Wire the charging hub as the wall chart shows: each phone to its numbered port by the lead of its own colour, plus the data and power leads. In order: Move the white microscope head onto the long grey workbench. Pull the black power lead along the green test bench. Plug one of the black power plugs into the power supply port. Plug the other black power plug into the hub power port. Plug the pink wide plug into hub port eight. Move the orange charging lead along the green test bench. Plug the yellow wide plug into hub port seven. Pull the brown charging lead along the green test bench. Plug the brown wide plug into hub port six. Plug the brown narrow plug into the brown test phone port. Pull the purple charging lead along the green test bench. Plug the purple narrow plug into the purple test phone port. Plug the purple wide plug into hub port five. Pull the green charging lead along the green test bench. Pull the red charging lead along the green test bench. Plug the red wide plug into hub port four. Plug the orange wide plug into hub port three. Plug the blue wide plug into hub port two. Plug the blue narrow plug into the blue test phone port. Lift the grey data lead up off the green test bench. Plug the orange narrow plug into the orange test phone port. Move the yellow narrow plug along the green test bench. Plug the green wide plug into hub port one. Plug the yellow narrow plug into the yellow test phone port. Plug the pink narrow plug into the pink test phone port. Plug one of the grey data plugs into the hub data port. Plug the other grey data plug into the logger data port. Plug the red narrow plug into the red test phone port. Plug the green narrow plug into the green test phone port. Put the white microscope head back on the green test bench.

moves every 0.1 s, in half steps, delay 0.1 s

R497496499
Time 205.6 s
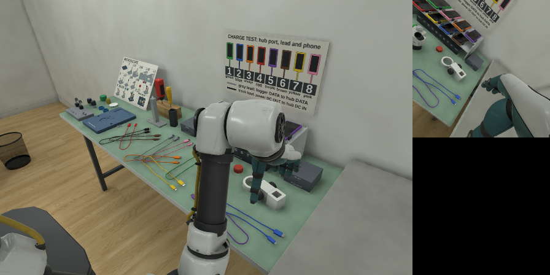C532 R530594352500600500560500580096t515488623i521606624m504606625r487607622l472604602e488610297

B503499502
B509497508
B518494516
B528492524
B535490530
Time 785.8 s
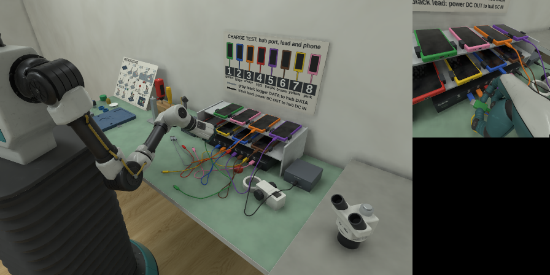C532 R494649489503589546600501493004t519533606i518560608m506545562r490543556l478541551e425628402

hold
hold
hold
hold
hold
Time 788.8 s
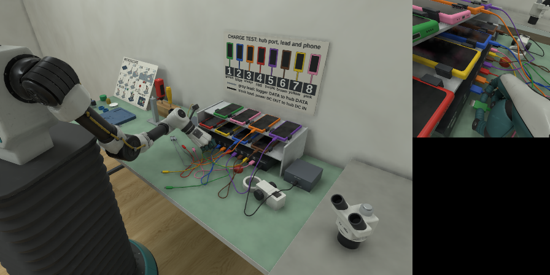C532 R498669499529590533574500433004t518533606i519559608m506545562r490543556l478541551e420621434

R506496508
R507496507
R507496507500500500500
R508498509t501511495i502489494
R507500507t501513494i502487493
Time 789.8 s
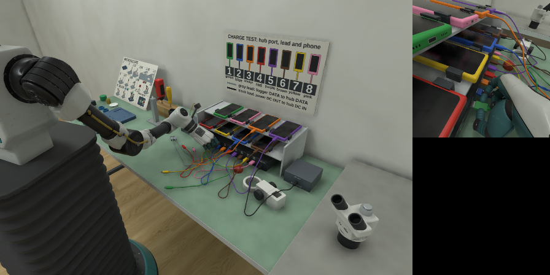C532 R501668502531590531574497433004t516534606i519560609m506545562r490543556l478541551e422619438

Rt504519489
hold
hold
hold
R499498503497506495500
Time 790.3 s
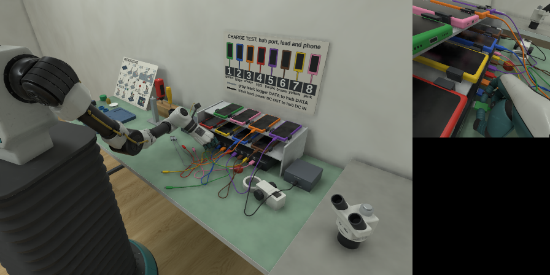C532 R501668502531590530574497433004t516534606i518560609m506545562r490543556l478541551e422618439

R499498506491512489500
R501496509489514488500
R504494509492512488500
R503494508496506493500
R503494505498502497500
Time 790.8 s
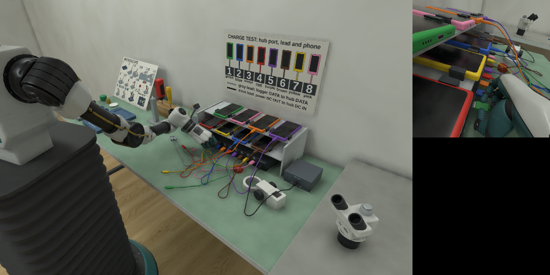C532 R501668502541589520567486427003t515534605i518560609m506545562r490543556l478541551e422614445

hold
hold
R501496502t503514493i503485490
R499496498500500500500t501505498i501494497
Rt500499500i500501500
R497498499t500497501i500503500
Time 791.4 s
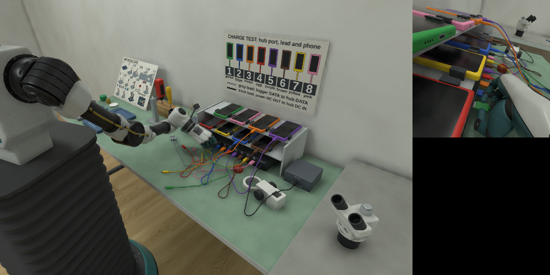C532 R501668502542589520566485427004t515534606i518560609m506545562r490543556l478541551e422614446

Rt500495501i500504500
Rt500496500
Rt500499499i500503500
Rt500501499
hold
hold
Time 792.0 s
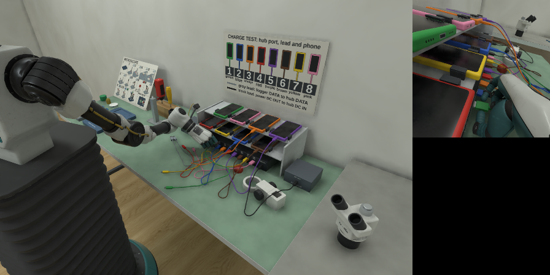C532 R501669502542589519566485427010t515530605i518565609m506545562r490543556l478541551e422614446

R498496497i499501500
hold
hold
hold
R493498490500498500500i500500501
R488498482500496500500
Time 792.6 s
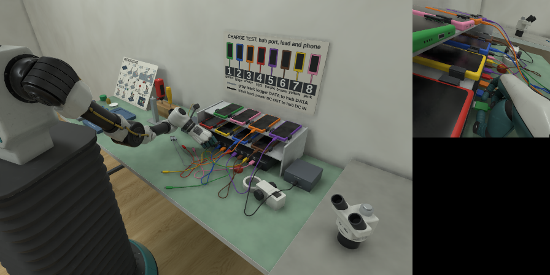C532 R501668502542589519567485427010t515530605i517565609m506545562r490543556l478541551e422614446

R486500478499496498500
R487500480
R491498487500498500500
Rt501500501i500500499m500499505r500498504l500500503
Rm500499506l500499503
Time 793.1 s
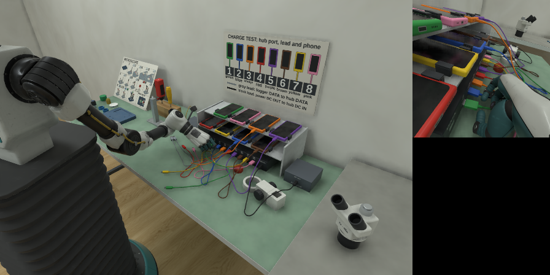C532 R499669498541589520569485429010t515530605i517565610m506545562r490543556l478541551e419619439

Rt502504501i501493499m500499511r500498509l501498508
Ri501494499
Ri501494499
Rt501502500i501494499r500500502
hold
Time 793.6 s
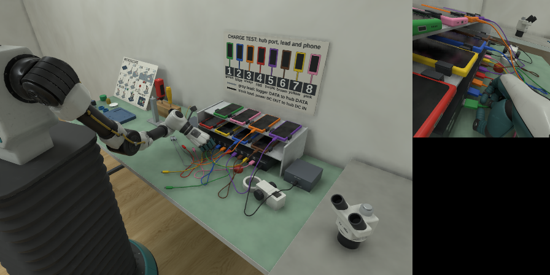C532 R499669498541589520569484429002t517534606i518558608m506544574r490540566l479539559e419619439

Rt501502500i501495500
Rt501503500i500496500
Ri500496500
Rt501499500i500499500
Rt501507496i501493496m500500498r500500498l500500499
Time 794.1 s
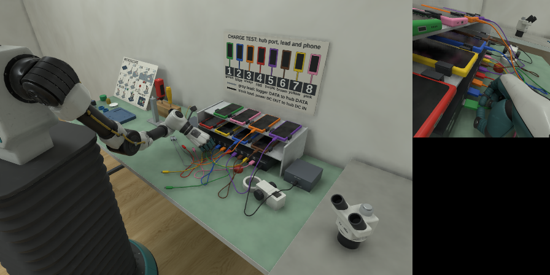C532 R499669498541589520569484429000t517536607i519553608m506544574r490540566l479539559e419619439

R498496501t502514492i503487491m500500497r500500497l500500497
Rt502516490i503485489m500500497r500500497
Rt502514492i503487491m500500497r500500497l501500497
R498494504t503516491i503486490m500500497r500500497
R500492507t503518489i504484488m500500497r500500497l501501498
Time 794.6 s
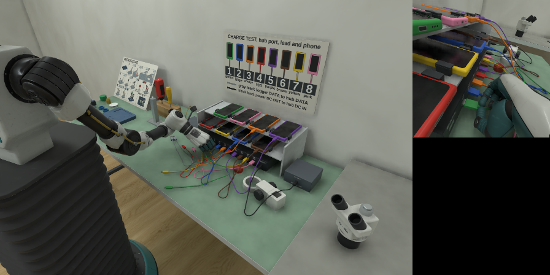C532 R498669498541589520569484429000t517537606i519551608m507544570r490540562l479539556e419619439

R502492511t503519488i504483487m500500497r500500497l500500498
R506492513m500500497l500500498
R507492514m500500497r500501497l500500498
R510492515m500500497l500501498
R510492515
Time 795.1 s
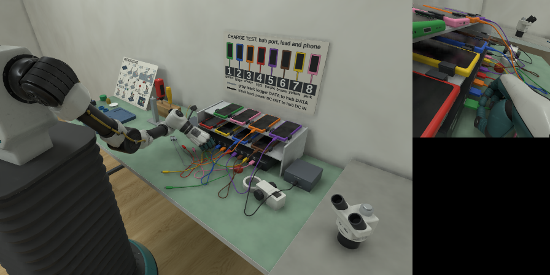C532 R499669499541589520568484429000t517537606i519552608m507544565r490541558l479540553e419618441

R509490513m500501498r499501499l500501499
hold
R509490513
Rr500501499l500501499
hold
Ri504483488
R503494505500500500500t502513493i502489492m500500502r500500502l500499501
R499496498t501502498i500502498m500499503r500498506l501498505
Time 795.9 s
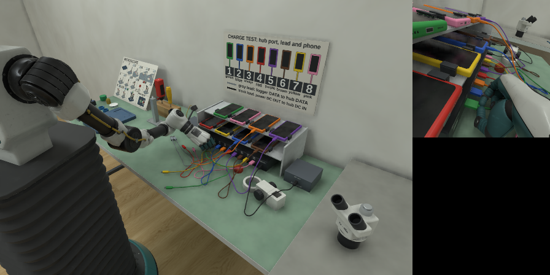C532 R499669499541589520568484429000t517537606i519552608m507545563r490542556l478542551e420617442

Rt501493500i499511500m500498508l501497506
R499496498t500492500i498513500m499499509l501498506
R498492497t501491501i498512501r500498503
R495484496t501493501i499505500m500500504r500499503
R489462491498496501500i500501500r500500502l500500502
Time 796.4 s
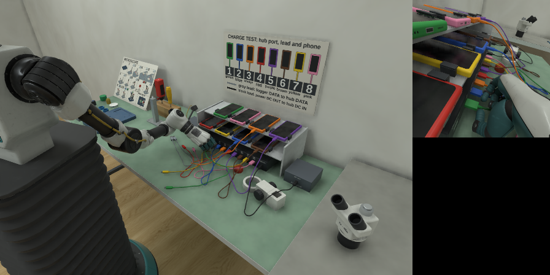C532 R499669499541589520568484429009t517530606i518565608m506543573r490540563l479539558e420618441

R481444482498488501500t500500501i500499500r500501502
R474444472499472503500t500502500
R470456465499458506500i500499500
R467468462497448507500
R467478462496440505500t500501500
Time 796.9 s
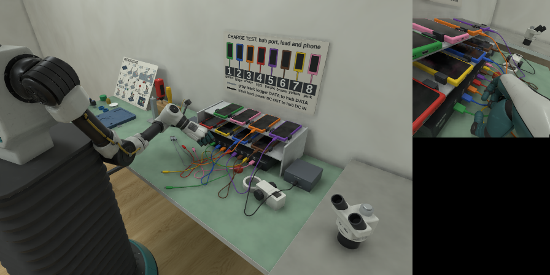C532 R494658494534590526581486443011t518528607i517565608m507543575r490540566l479539560e415625428

R467486462496436505500
R465490461496434505500
R463494462495432503500
R464496464493432504500
R467496464493434504500
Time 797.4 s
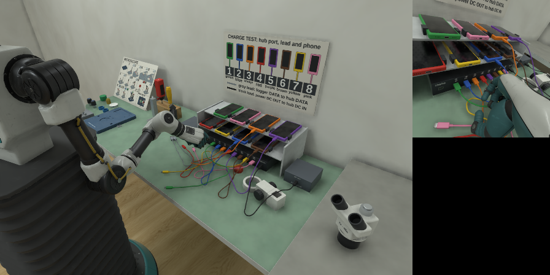C532 R484655484510593536599489500010t518529607i518565608m507543575r490540566l479539560e414630399

R465496466492434503500
R463496467491432501500
R463496467491432501500
R465498466491432501500
R465500466493432500500
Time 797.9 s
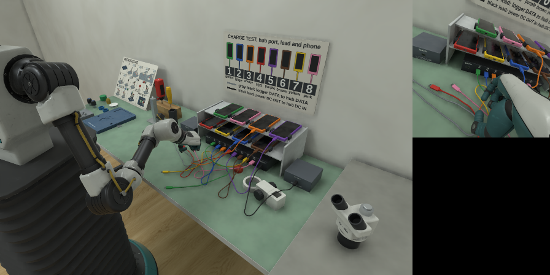C532 R474654474488595527581493559010t518529607i518565608m507543575r490540566l479539560e429621372

R465502468493434500500
R465504468492434498500
R465508468493432497500
R465516468495432496500
R470528472495442496500
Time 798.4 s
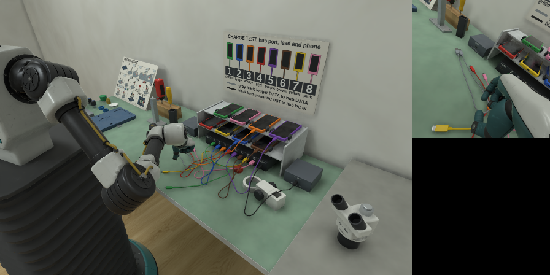C532 R463656464478597509530497595010t518529607i518565608m507543575r490540566l479539560e451599358

R479544480495460496500
R489542491496476498500
R495522496
R500504500
R501498502500500500500
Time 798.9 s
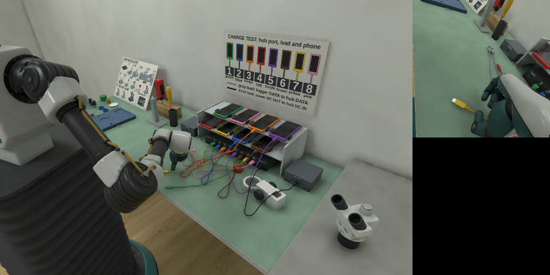C532 R458665459479598499496500600010t518529607i518565608m507543575r490540566l479539560e450601360

R499498503
hold
R491502501500502500500t500501499i500499499m500500499
R477508501500504500500t500504499i501496499m500500497r500500498l500501498
R462516501500506500500t500501500i500499500m500501500r500500501l500500499
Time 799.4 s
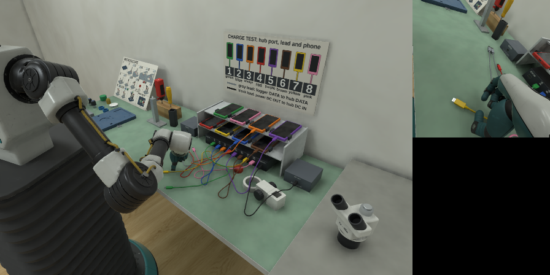C532 R458665459479598499497500600009t518530606i518565607m507543574r490540566l479539560e450602360

R458524502500508500500t500499501r500500501
R465528502500506500500l501500501
R481528501t500499500
R494526502
R498518501
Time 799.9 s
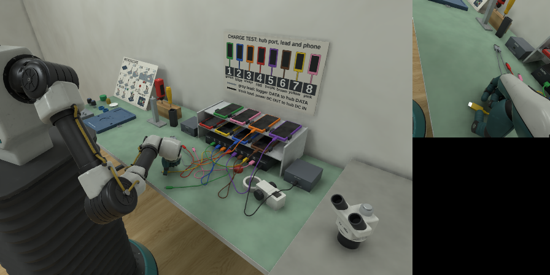C532 R449672459479598501502500600009t518530607i518564607m507544574r490540566l479539559e435612360

R498510501
R498504501
hold
Rt500504501i501496501
hold
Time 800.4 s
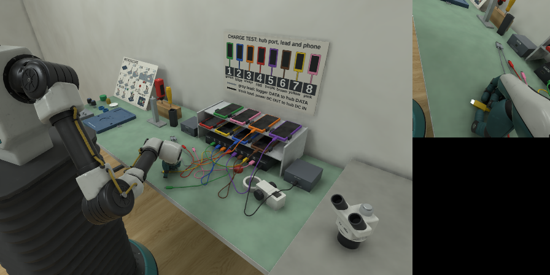C532 R449675459479598501501500600009t518530606i518564607m507544574r490540566l479539560e433614361

Ri501495500
Rt499502500i500495500
Rt499502500i500495500
Rt500500499i500498499
Rt501507496i502492495m500500498r500500498l500500498
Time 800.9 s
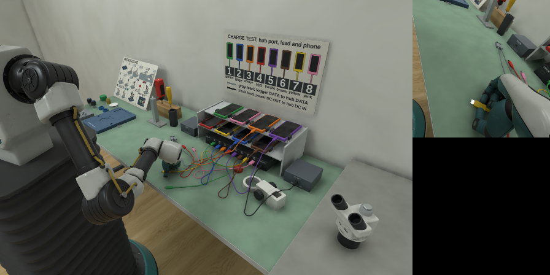C532 R449674459479598501502499600002t518534606i518558608m507544574r490540566l479539560e433614361

Rt502514492i503487491m500500497r500500497
Rt502516491i503485490m500500497r500500497l501500497
R500490500t501517491i503483490m500500497r500500497
R500478500m500500497r500500497l501500498
R501460502t501514493i503486492m500500497r500500497l500500498
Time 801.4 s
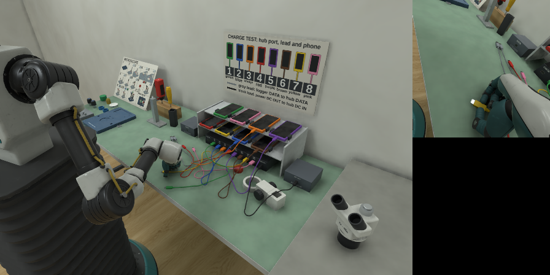C532 R449674459479598501502500600001t518534606i519557608m507544571r490540563l479539556e434614361

R501444502t501510495i502490494m500500497r500500497l500500498
R504440502t501508496i502492495m500500497r500500497l500500498
R503448501i501492495m500500497r500501497l500501498
R499466503m500500497l500501498
hold
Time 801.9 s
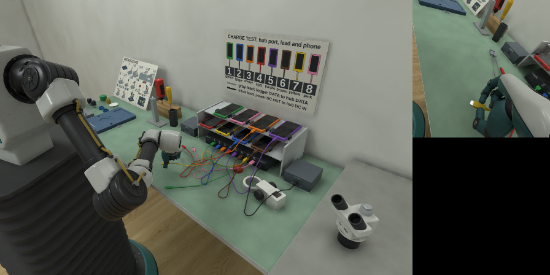C532 R451661459479598501502500600001t518534606i520557608m507544566r490540558l479540553e446603357

Rm500501498r499501499l500501499
R498498501
hold
R499494503500502500500r500502499l500501499
R503472505499508498500
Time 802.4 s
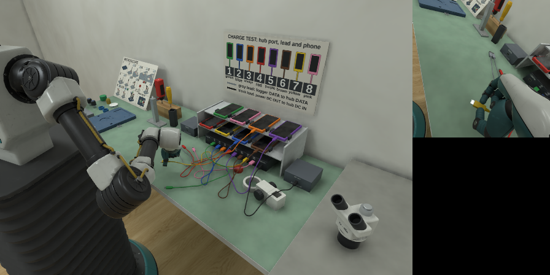C532 R450660459479598501502500600002t518534606i518557608m507545563r490541557l478541551e447602356

R510448508499514498500
R524436515500532500500
R540434524500552500500
R545448528500562500500i502491494
R547464531500568500500t501511494i502489493
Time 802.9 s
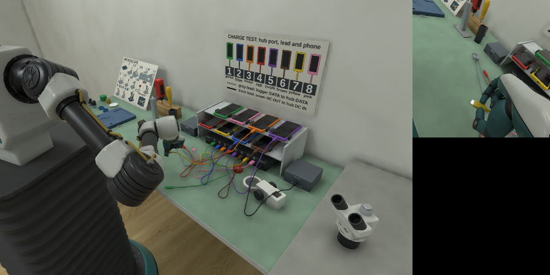C532 R456648462480598505525500597002t518534606i518557608m507545563r490543556l478542551e457590356

R549480530500568500500t502513493i503488492
R547488531499566498500t502514492i503486491
R547494531499566498500t502516491i504484489
R545496532500566500500t502518490i504483488
R547500531500566500500
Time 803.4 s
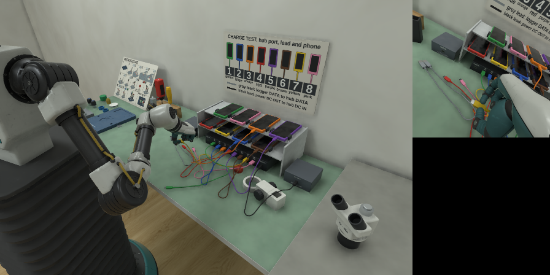C532 R470642470487598516576500564002t518534606i518557608m507545563r490543556l478542551e438616370

R547500531497566499500
R544500531497568499500
R543500532497568499500
R543500532497566499500
R544500533500566500500
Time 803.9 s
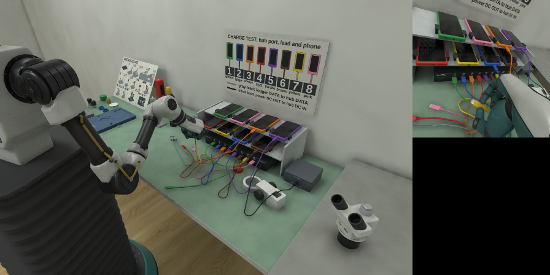C532 R484642478498598521600500508001t518534606i518557608m507545563r490543556l478542551e424628401

R544502533500566500500
R545504532497566499500
R548512536497564499500
R549522537500560500500
R542532534500542500500t501516491i503484489
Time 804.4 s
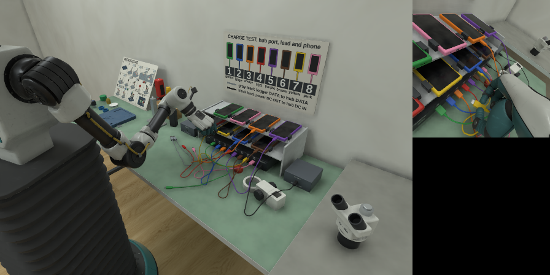C532 R497644487510598517586500449002t518534606i518557608m507545563r490543556l478542551e427622428

R530538528500522500500t502518490i504483488
R514528514502510499500
hold
Rt501516491i503484489
Rt501512494i503488492m500500499r500501499
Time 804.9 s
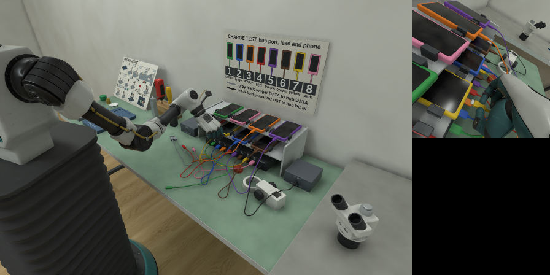C532 R505652492514598515573500431001t518534606i518557608m507545563r490543556l478542551e431615439

Rt500507496i501492495
hold
hold
R501496504497496499500m500500501
R503496508496494498500
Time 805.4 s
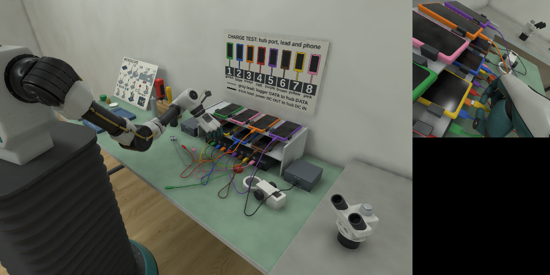C532 R505652492514598515573500432002t518534606i518557608m507545562r490544555l478542550e430615439

R506496508
R506496508
R504494507500500500500
R503496505
R502496503
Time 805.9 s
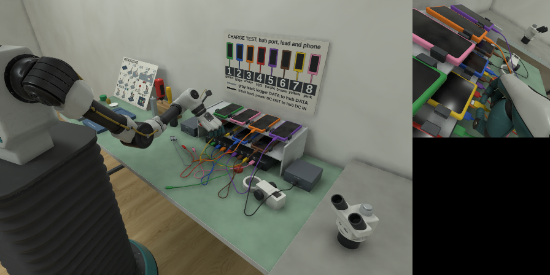C532 R507652495514598514575499434002t518534606i518557608m507545563r490544555l478542550e431613441

R502496503t501509496i502491494
R502496503500502500500t502510495i503489493r500499500
Rt502512494i503487492
Rt503513493i501486490
Rt504515492i499485489
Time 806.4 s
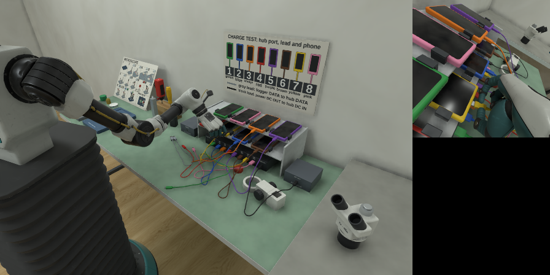C532 R507652495514598513574499433001t516535606i522556608m507545563r490543555l478542550e432612442

Rt505517490i504483488
Ri504483488
R499494503500504500500
R501494504500510500500t505518490
R503494508500514500500
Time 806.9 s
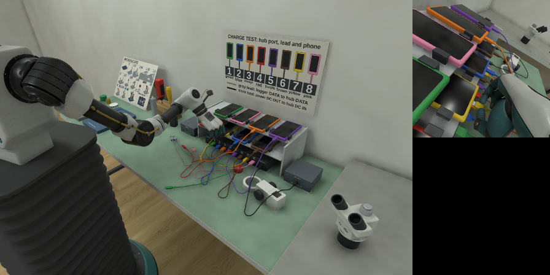C532 R507652495514598513573499432002t516534606i518557608m507545563r490543556l478542550e432611443

R506494508502512499500
R506492508502508499500
hold
hold
hold
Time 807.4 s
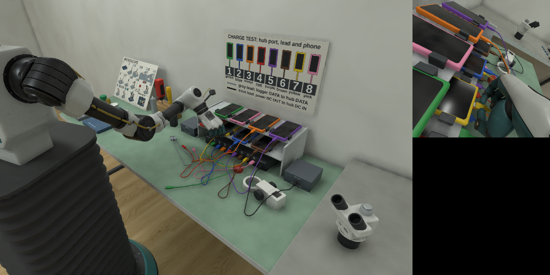C532 R508652496515598512567499426001t515535606i518557608m507545563r490543556l478542550e433609446

R499496503500500500500t503510495i502490494
R498496501t500501500i500499500
Rt500498500i500502500
R498498501t500495501i500504500
R497498499t500496500
Rt500498500i499503500
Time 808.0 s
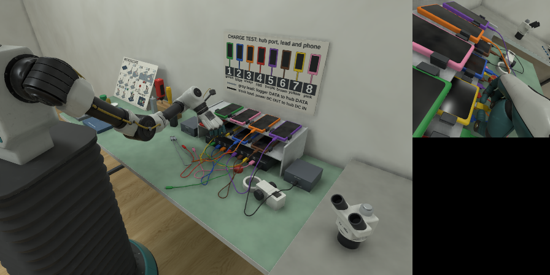C532 R508652496515598512567499426006t515531607i518560609m507545563r490543556l478542550e433609446

Rt501501500i499503500m500499505r500498504l500498504
Rt502501500i500502499m500498507r500499503l500499503
R496496498t502501500i500500499m500498508r500498506l501498505
R492496491500498500500m500500506r500499504l501499502
R484498484502496499500l500500502
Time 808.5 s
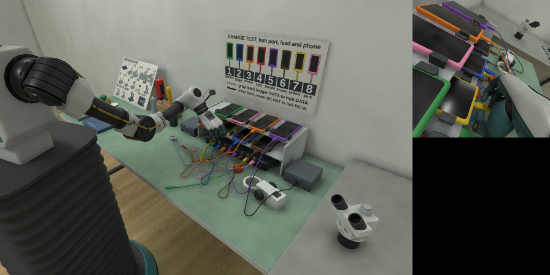C532 R508652496515598512567499426006t517531607i518563608m507543571r490540561l478540555e433609446

R481498479r500500502l500500502
R481498479503498501500m499500501r500500502
R488498486503498501500r500500502
Rt501500500m500500501r500500502l500500502
Rr500500502
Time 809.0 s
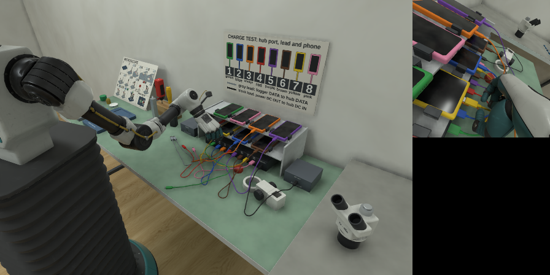C532 R504652492515598514569500428006t517532607i518562608m506543574r490540564l478540558e430614440

Rt500505500i500495500l501499502
Rt500505500
Ri501495500
Ri501495500
Rt500501500i501495500
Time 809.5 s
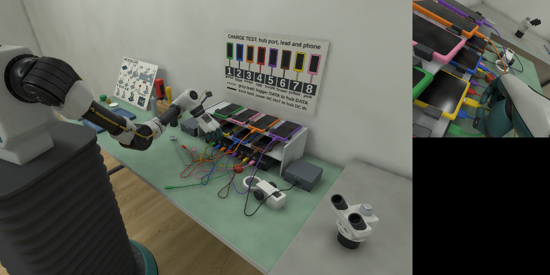C532 R504652492515598514569500428000t518536607i519557608m507544574r490540566l479539560e430614440

Rt500501500i500495500
Rt500500499i500498499
Rt500502498i500497498m500500499r500500499l500501498
Rt501504498i501496498m500500498r500500498
R498492501m500500497r500500497
R497490502i501495498l500500498
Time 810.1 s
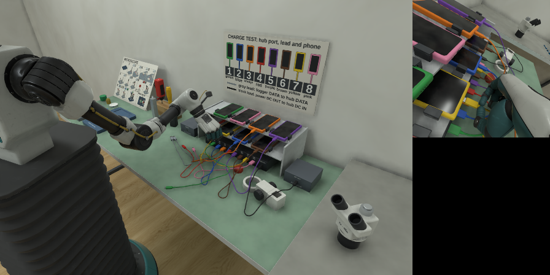C532 R504652492515598514569500428000t517537606i519553608m507544573r490540565l479539558e430614440

R498492504t501505497i501495497m500500498r500501498
R502494506t501506497i501494497m500500498
R504494507t501507496i501493496r500501499l500500499
R506494508
R506494508t502508496i502492495m500500499r500500499l500501499
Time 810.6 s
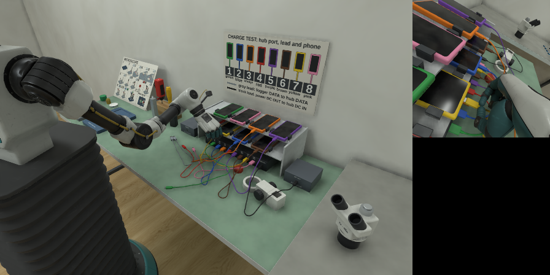C532 R504652492514598514569500428000t517537606i519552608m507544570r490541562l479540556e431614441

R507494510
R509494513t502509495i501491494m500500499r499500498l500500499
R507492514
Rt501511495i499489493m500500499
hold
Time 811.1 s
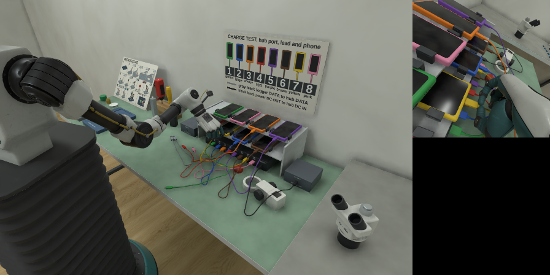C532 R505651492514598513569500427000t517537606i521553609m507544568r490541560l478540555e431613442

Rt502512494i501488492m500500498r500501499l501501499
hold
Rt504512493i503487491
R502496503500500500500t503508495i502492494m500500501r500500501l501499501
R498496497t502500499i500502497m500501504r500498503l501498503
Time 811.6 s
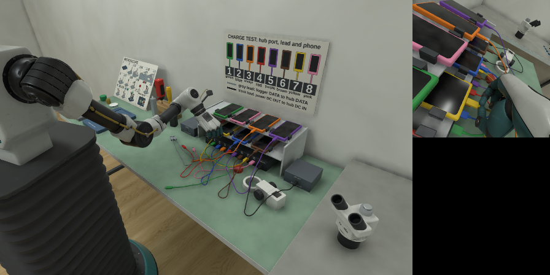C532 R505651493514598514569500428000t515538606i519553609m507544566r490542559l479541554e431613442

R498496497t502494500i499508499m499500506r500499503l500499502
Rt501493501i498509500m499500506l500500502
R495492496t501493502m500499504r500500502l500500502
R493486493t501493502i499505500m500500502r500500502l501499502
R496476476498494501500t500496500r500500502l500500502
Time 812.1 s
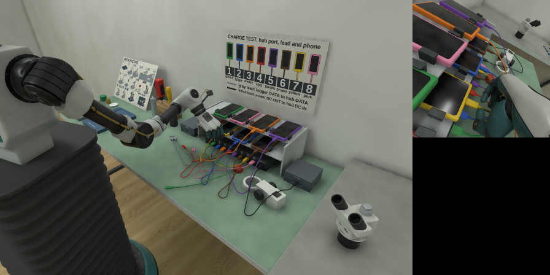C532 R505651493514598514569500428005t517532607i518562608m506544574r490541563l479539557e431613441

R502472453498486501500t500499499r500500502l500500502
R511490423500476500500
R521514402500468500500
R526526394500464500500
R524526400502464499500
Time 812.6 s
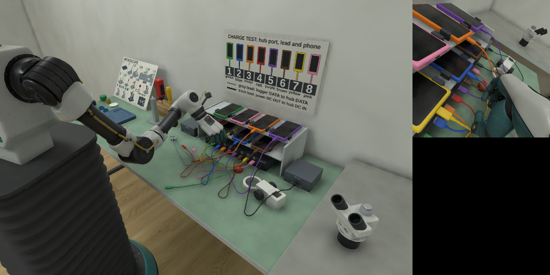C532 R507649477512598515580500440010t518529606i518565608m506544574r490540566l478539560e434621422

R517518414502470499500
R512508432502478499500
R504500463500488500500
hold
R498498501
